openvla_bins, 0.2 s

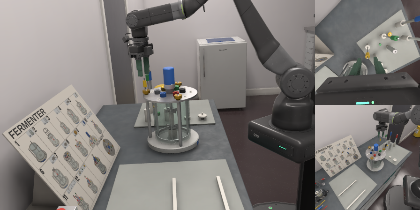R -61 -141 1270, 8 94 32, 56 -31 77, 36. Base. Camera 512, -8 -94 -32

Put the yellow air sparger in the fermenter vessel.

130 145 134 128 128 128 84 128 128 128
